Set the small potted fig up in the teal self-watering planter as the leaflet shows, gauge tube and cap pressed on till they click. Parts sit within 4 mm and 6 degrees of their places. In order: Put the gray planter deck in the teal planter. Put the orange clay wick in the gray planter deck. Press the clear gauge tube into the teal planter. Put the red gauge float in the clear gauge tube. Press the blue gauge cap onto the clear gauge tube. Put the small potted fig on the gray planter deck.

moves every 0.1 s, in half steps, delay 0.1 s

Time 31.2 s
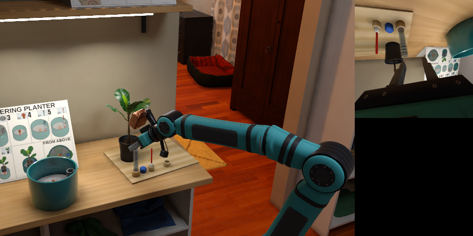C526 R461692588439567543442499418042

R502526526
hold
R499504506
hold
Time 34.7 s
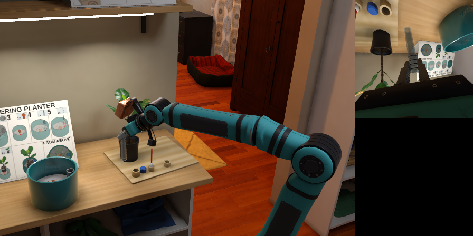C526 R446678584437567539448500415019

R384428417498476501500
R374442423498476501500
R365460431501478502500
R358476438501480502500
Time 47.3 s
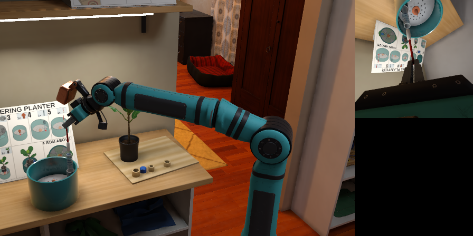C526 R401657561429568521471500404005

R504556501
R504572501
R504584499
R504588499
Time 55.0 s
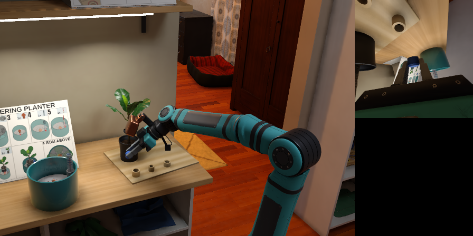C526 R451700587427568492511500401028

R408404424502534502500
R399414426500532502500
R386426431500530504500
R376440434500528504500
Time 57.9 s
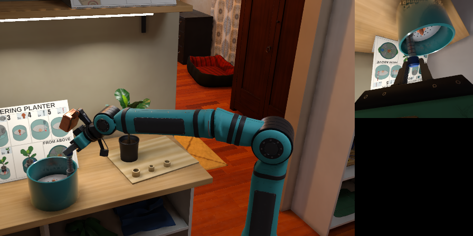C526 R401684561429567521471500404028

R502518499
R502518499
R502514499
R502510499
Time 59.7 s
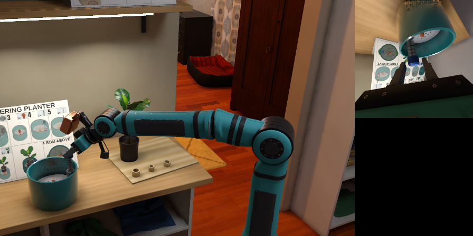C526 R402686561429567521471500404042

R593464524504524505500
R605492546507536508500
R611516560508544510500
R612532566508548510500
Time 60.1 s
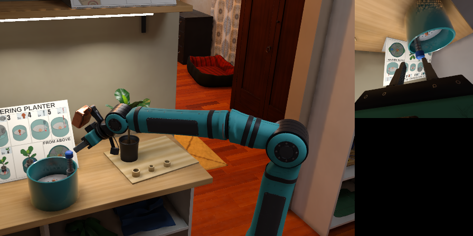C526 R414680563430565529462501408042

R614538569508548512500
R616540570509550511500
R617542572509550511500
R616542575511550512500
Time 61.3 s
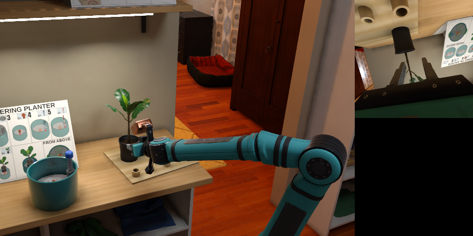C526 R458696600447532578417500444042

R490522590519500511500
R477520588513500509500
R468518575
R469512559505500503500
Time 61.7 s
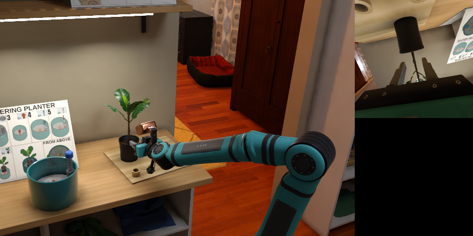C526 R458700614445520581417500444042

R480506537
hold
hold
hold
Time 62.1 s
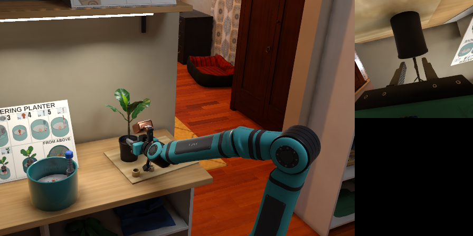C526 R454702622444517581417500444042

hold
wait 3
R499498497
hold
hold
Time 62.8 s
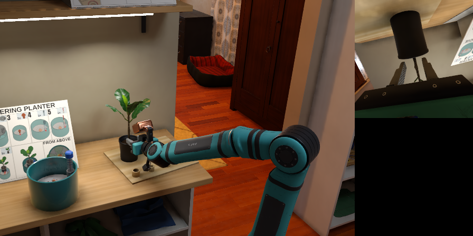C526 R454702622444517581417500444042

hold
R488498518500500500493
R474498538
R467498548
R470498545500500500493
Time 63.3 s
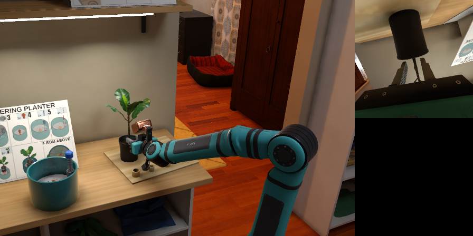C526 R452702624445517581417500444035

R481496528
R490496515500500500493
R497496505
R500498500500500500493
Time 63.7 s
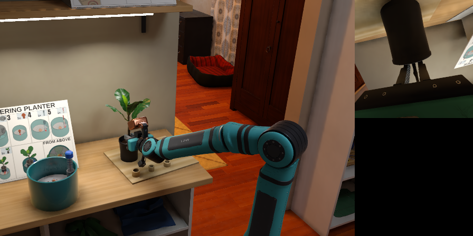C526 R448702629445517581417500444021

hold
R501498498500500500495
hold
R501498498500500500497
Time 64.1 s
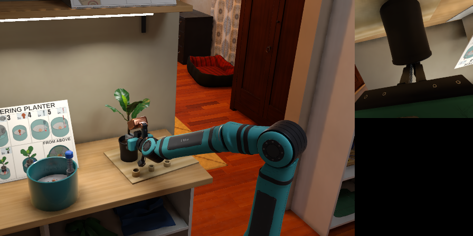C526 R448702630445518581417500444009

hold
R501498498502500501497
R501498498500500500497
R501498498500500500497
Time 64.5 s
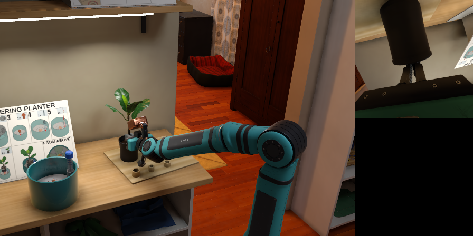C526 R448702630445517581417500444009

R501498498500500500497
R501498498500500500497
R501498498500500500497
R501498498500500500497
R501498498500500500497
R501498498500500500497
R501498498500500500497
R501498498500500500497
R501498498500500500497
R501498498500500500497
R501498498500500500497
R501494498500500500497
R501474496500500500497
R502452489
R510426463
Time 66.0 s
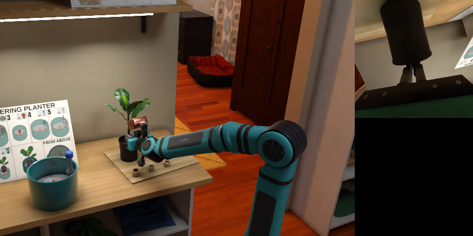C526 R448701630445518582417500444009

R519412436
R528406408502502501500
R533408390
R534414381
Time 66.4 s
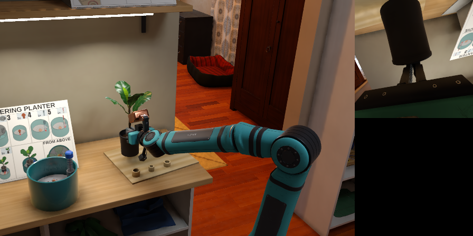C526 R451688620446518582417500445009

R533416378
R524416377501502503500
R511414378
R492414380502504501500
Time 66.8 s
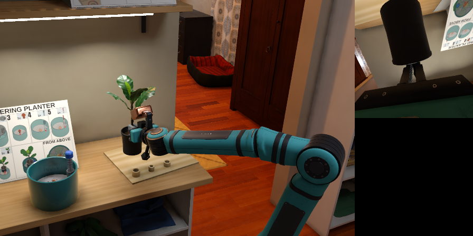C526 R455676602446517583416500446009

R473416383500504500500
R449420390500504500500
R428422396500504500500
R410426407502504501500
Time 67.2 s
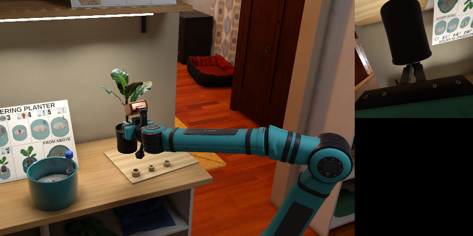C526 R451663584448518584415500448009

R398432414502504501500
R387438420502504501500
R381446427501506503500
R373454435
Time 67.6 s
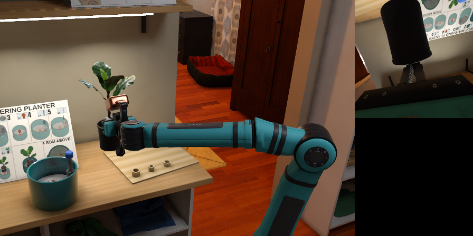C526 R436654571451518585414500450009

R368462440502506501500
R365472447502506501500
R362480451
R362490457502504501500
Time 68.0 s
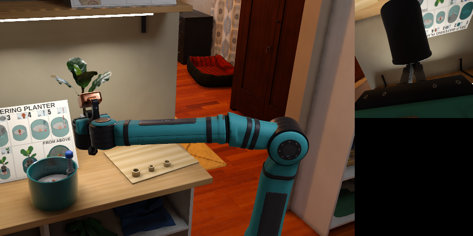C526 R415649562454518587412500453009

R364498462502504501500
R377520467502504501500
R397542473
R428562483
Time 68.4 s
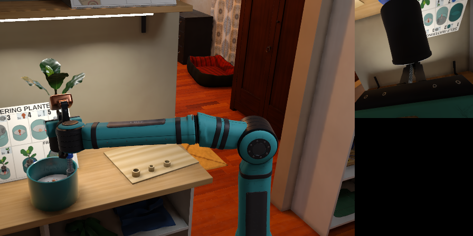C526 R394650556456518588411500455009

R458572490
R482572496
R495562497
R501542498
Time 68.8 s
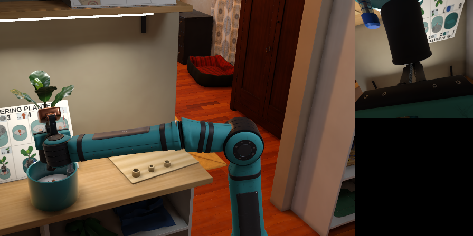C526 R387661554456517588411500455009

hold
hold
hold
hold
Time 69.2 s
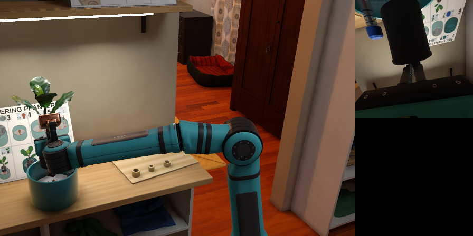C526 R386665554456517588411500455009

hold
hold
hold
R505494503
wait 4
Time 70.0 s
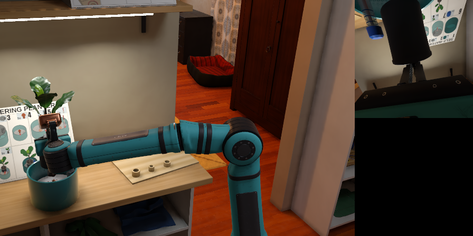C526 R387665555456517588411500455009

R503512499
R503528499
R503546499
R503556499
R503566499
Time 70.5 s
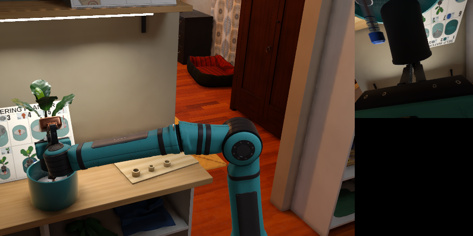C526 R387669554456517588411500455009

R503572499500502500500
R502566501
R504556502
R504544500
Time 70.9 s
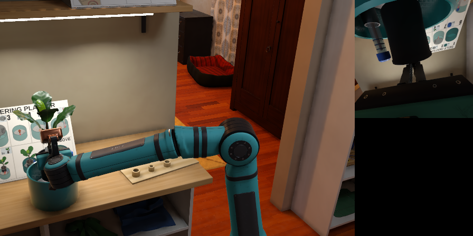C526 R386680554456517588410500456009

R504538500
R504534500
R502532501
R504522502
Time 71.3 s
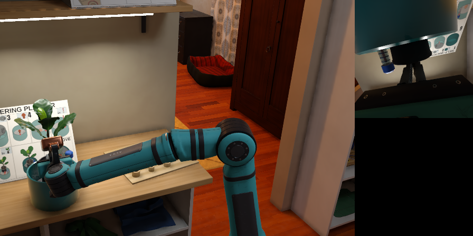C526 R387687554457517588410500456009

hold
hold
hold
R503496499
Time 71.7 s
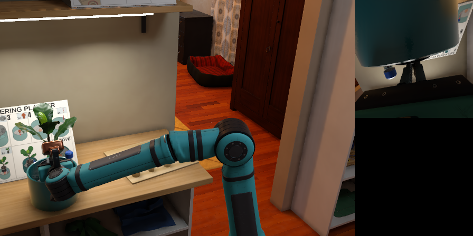C526 R387690555457517588410500456009

hold
R503498499500500500525
hold
hold
hold
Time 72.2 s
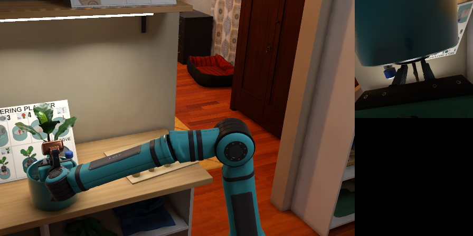C526 R387690554457518588410500456034

R504496497
R510494485
R522492469
R544488455
R566486448
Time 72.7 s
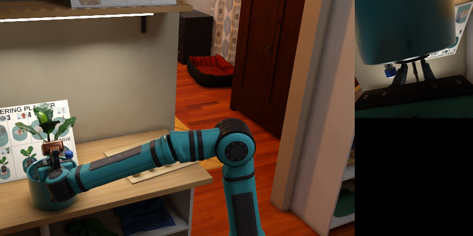C526 R388690553457518588410500456034

R587482454
R602480465
R605480476
R603482482
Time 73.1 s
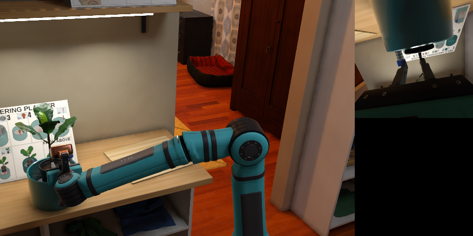C526 R399688545456517588410500456034

R588484485
R568488489
R542492492
R521494497
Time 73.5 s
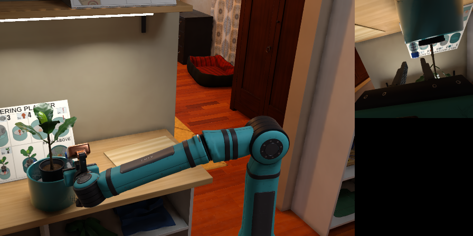C526 R413686543456517588410500456034

hold
hold
hold
hold
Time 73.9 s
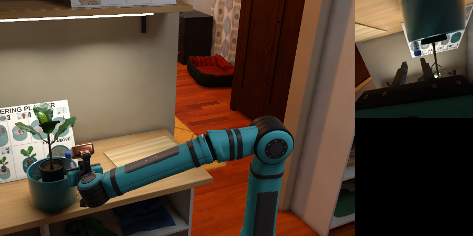C526 R415685542456517588410500456034

hold
hold
hold
hold
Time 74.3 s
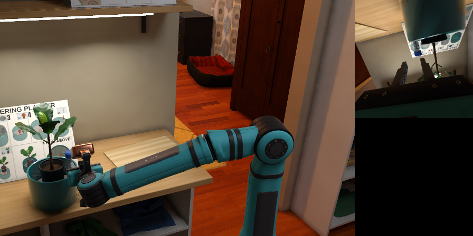C526 R415685542457518588410500456034

hold
hold
hold
hold
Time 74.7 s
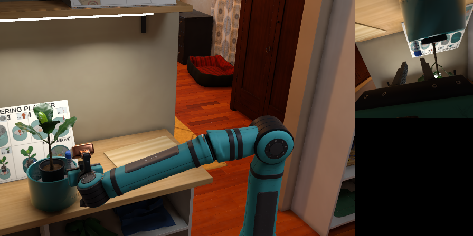C526 R415685542457518588410500456034

done
